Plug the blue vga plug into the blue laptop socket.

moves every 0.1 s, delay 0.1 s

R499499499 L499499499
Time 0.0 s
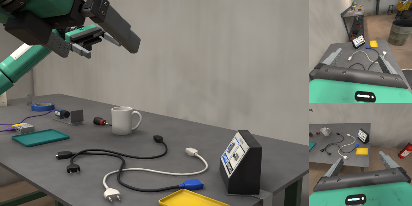C509 R482499371549550571584493447110e422542281 L464505525571534439430528434110e360541521

hold
L501500498501501499500
L503503496504502498500
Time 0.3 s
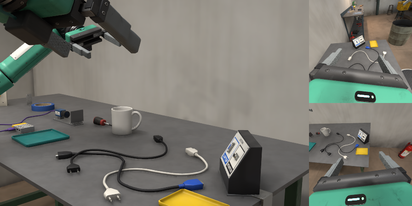C509 R482499371549550571584493447110e422542281 L464505525571534438430528435110e360541521

L506506494506503498500
L509508492508504497500
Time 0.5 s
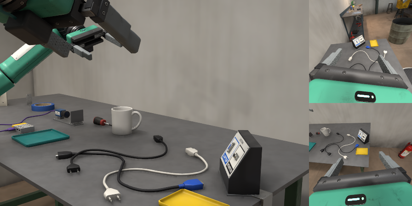C509 R482499371549550571584493447110e422542281 L466507523570536438429533438110e361541521

L512511490510505496500e510503500
L515513488513507495500e513504499
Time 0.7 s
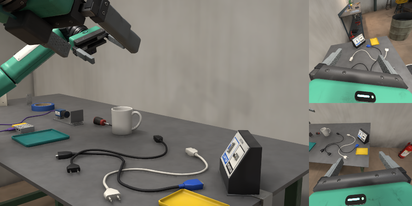C509 R482499371549550571584493447110e422542281 L468509522569538438428539443110e363541521

L517516485515508494500e514503499
L519517483517510493500e514502500
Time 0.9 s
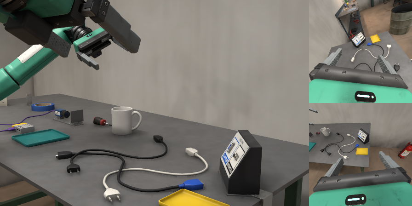C509 R482499371549550571584493447110e422542281 L474514518566542438426550455110e366542521

L520519481519512491500e516503500
L522521479521513490500e518503499
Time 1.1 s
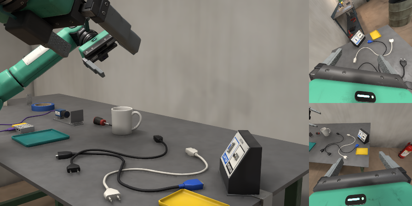C509 R482499371549550571584493447110e422542281 L478518513564547439427561471110e369542521

L523522476523515490500e519502499
L523522474524517489500e521501500
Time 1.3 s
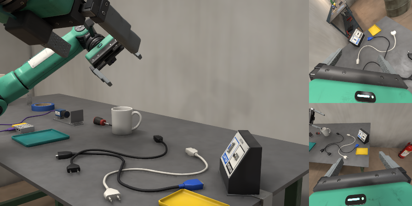C509 R482499371549550571584493447110e422542281 L484523508560552440430571491110e373543521

L523523473526519488500e522501500
L523524472528521487500e523500500
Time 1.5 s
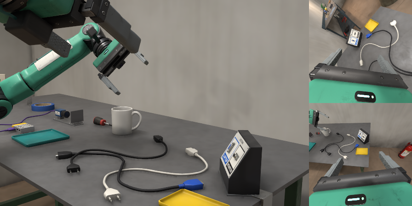C509 R482499371549550571584493447110e422542281 L488528504557557441435575509110e378543520

L523523470529523486500e524499499
L522523469530526486500e525499499
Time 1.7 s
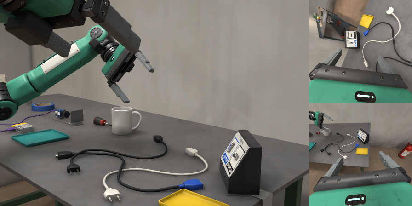C509 R482499371549550571584493447110e422542281 L494534495553565445451576543110e383543520

L521522469530528485500e526498499
L520522469532530485500e526497499
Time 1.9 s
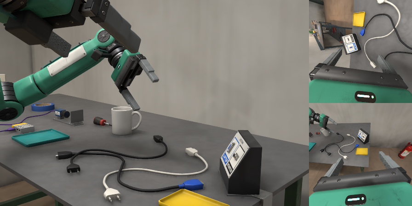C509 R482499371549550571584493447110e422542282 L498538490550570448466571562110e388543520

L519521469533532485500e526496498
L518520470533534485500e526495498
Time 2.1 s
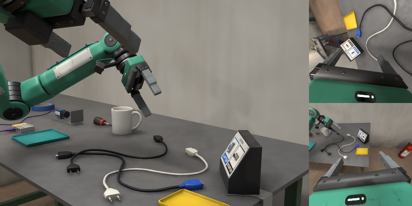C509 R482499371549550571584493447110e422542282 L502543484547576455491555583110e394542520

L516519472533535485500e525495498
L515517473533536485500e524494498
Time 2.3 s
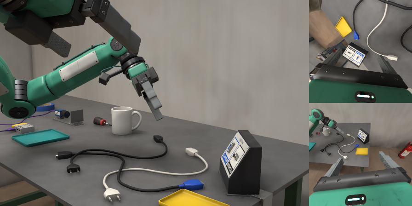C509 R482499371549550571584493447110e422542282 L506548478544581462520533592110e399541519

L514515475533537486500e524493498
L513514477534537487500e524492499
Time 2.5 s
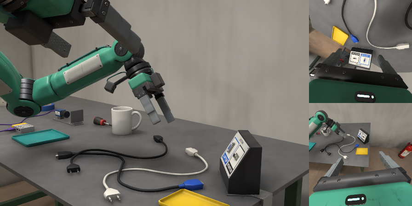C509 R482499371549550571584493447110e422542282 L510553471544585472554499584110e404539519

L512513479534538488500e523491499
L510510481533537489500e521491498
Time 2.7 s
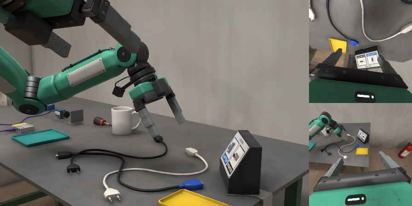C509 R482499371549550571584493447110e423542282 L513556467545587481574475562110e409537519

L509509482533537490500e520490498
L509508484533536492500e520490498
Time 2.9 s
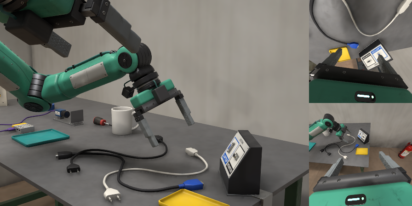C509 R482499371549550571584493447110e422542282 L515558463548587490585457531110e413535518

L508506487532535493500e519490498
L507505488531534494500
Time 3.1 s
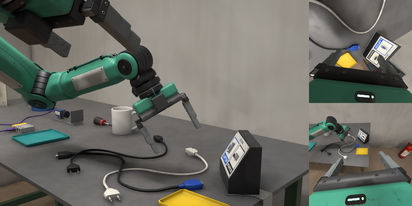C509 R482499371549550571584493447110e422542282 L516559461550586496587450505110e417533518

L506503489530532495500
L506502491529529496500
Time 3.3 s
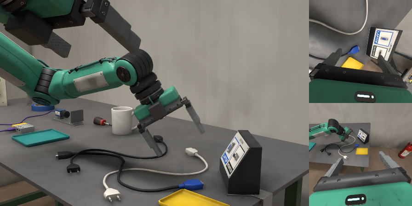C509 R482499371549550571584493447110e422542282 L518560458554584503582449473110e420530518

L505502492528527496500
L504501493527526497500
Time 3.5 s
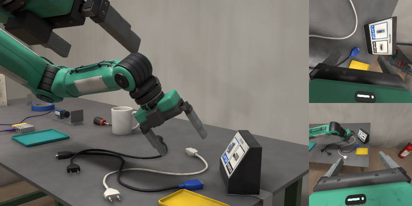C509 R482499371549550571584493447110e422542282 L519561457558581509571456446110e423528518

L503500494524523498500
L503500496522521498500
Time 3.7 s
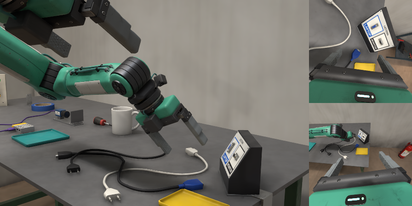C509 R482499371549550571584493447110e422542282 L520561455562577514556469423110e425526518

L502500496521519499500
L502499497518515499500
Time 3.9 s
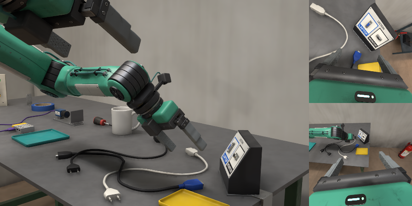C509 R482499371549550571584493447110e422542282 L521561455564575516547478414110e427524518

L502499497516513499500
L501498498513511500500
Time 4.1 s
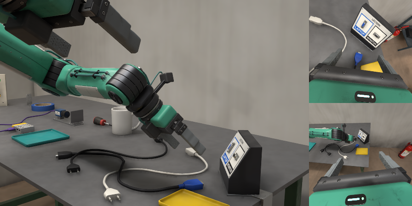C509 R482499371549550571584493447110e422542282 L522562454567572519536491407110e428524518

L500498498510508500500
L500499498507506499500
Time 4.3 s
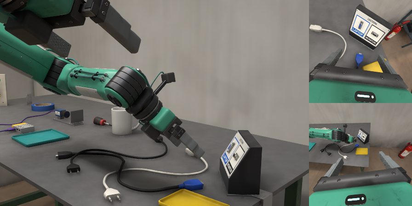C509 R482499371549550571584493447110e422542282 L522561454568570520531497405110e429523518

L499499498504504500500
L499499499
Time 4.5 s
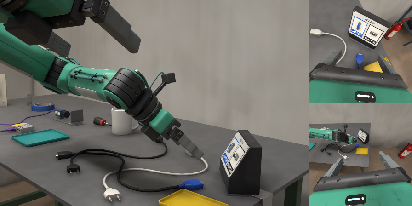C509 R482499371549550571584493447110e422542282 L522561454569570520528500404110e429522518

hold
hold
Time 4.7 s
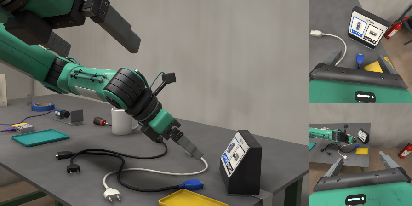C509 R482499371549550571584493447110e422542282 L522561454569570520528500404110e429522518

hold
hold
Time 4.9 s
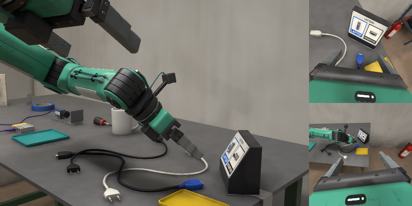C509 R482499371549550571584493447110e422542282 L522561454569570520528500404110e429522518

hold
L498498499
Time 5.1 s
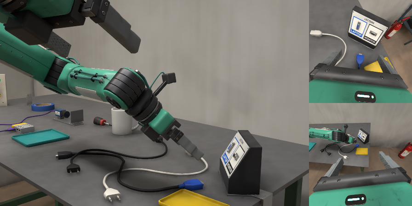C509 R482499371549550571584493447110e422542282 L522561454569570520528500404110e429522518

hold
hold
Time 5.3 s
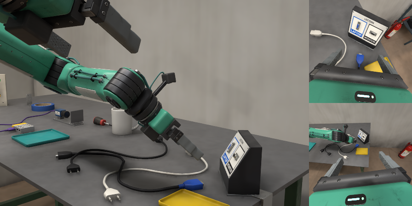C509 R482499371549550571584493447110e422542282 L522561454569570520528500404110e429522518

L499502499499500502460
L499507499499500504460
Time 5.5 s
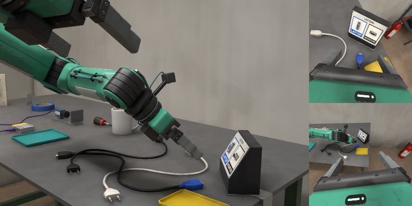C509 R482499371549550571584493447110e422542282 L522562454567571520528500404089e429522518

L500515498498500508460
L500521497496500512466
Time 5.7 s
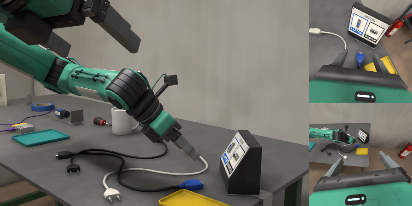C509 R482499371549550571584493447110e422542282 L522565453564575519528500404060e430523517

L500524497495499514500
L500525497495499515500
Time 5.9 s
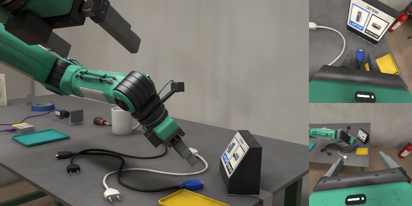C509 R482499371549550571584493447110e422542282 L522572453553583516529500404044e431524515

L500525497496500514500
L500523498496500512500
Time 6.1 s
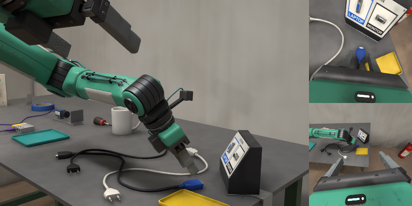C509 R482499371549550571584493447110e422542282 L522576452546588514529500404044e433525513

L501519499497500508500
L502514500499500504500
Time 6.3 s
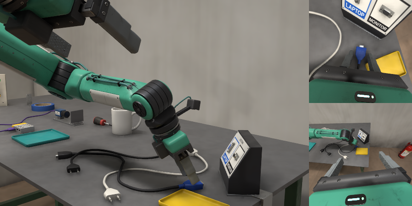C509 R482499371549550571584493447110e422542282 L523581452540591512529500404044e434526511

L501510500
L500505500
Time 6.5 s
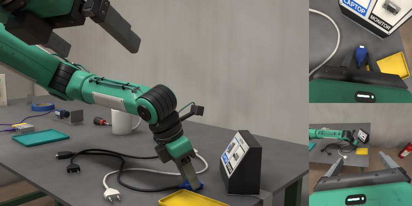C509 R482499371549550571584493447110e422542282 L523584452539591512529500404044e435527510

L500501500
hold
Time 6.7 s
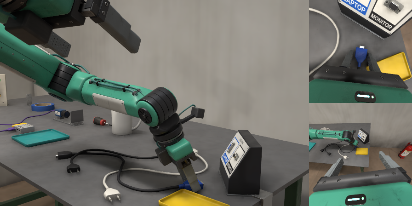C509 R482499371549550571584493447110e422542282 L524584452539591512529500404044e435527510

hold
hold
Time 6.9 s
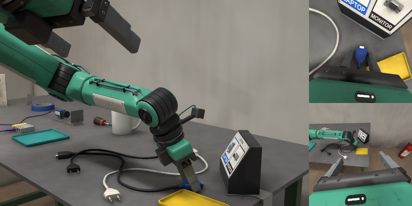C509 R482499371549550571584493447110e422542282 L524584452539591512529500404044e435527510

L499499500500500500460
L499499500500500500460
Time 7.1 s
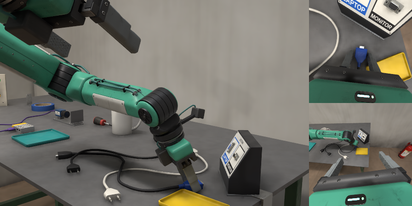C509 R482499371549550571584493447110e422542282 L524584452539591512529500404044e435527510

L499499499500500500460
hold
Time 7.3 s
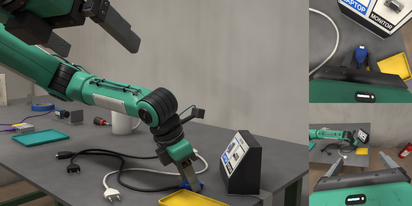C509 R482499371549550571584493447110e422542282 L524584452539591512529500404044e435527510

hold
L499498500500500500460
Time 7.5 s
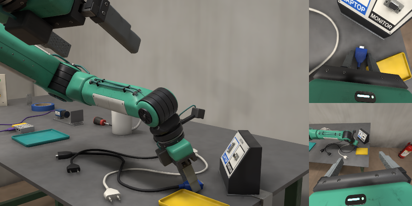C509 R482499371549550571584493447110e422542282 L524584452539591512529500404033e435527510

hold
hold
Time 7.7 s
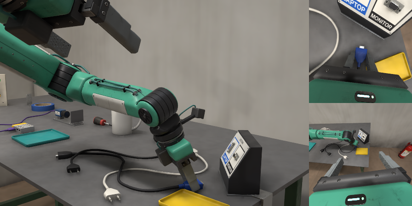C509 R482499371549550571584493447110e422542282 L524584452539591512529500404033e435527510

L499498499
L499495500
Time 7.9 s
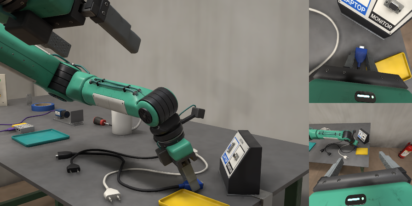C509 R482499371549550571584493447110e422542282 L524584452539591512529500404033e435527510

L499491500498500500500
L500487501495499500500
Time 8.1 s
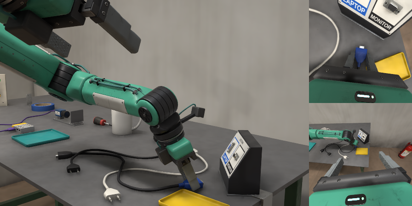C509 R482499371549550571584493447110e422542282 L524582452539592510529498404033e435526511

L501485503491499501500
L501483504487499502500
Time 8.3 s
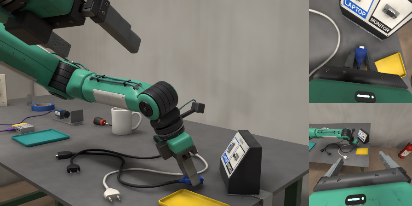C509 R482499371549550571584493447110e422542282 L524579453537593503530491405033e434525512

L502482506484499502500
L503482506482499502500
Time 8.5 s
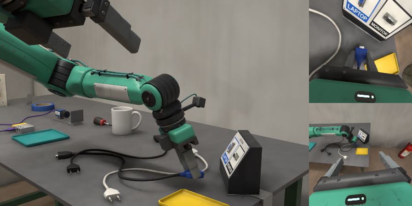C509 R482499371549550571584493447110e422542282 L525576454536593495531483407033e432523515

L503484507482499502500
L503485506482499502500
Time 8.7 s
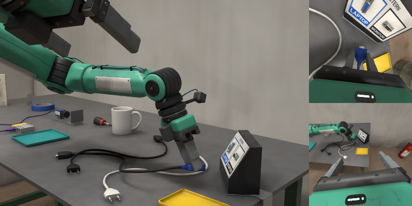C509 R482499371549550571584493447110e422542282 L526573456535592483532471410033e430522518

L503485506481499502500
L503486506481499503500
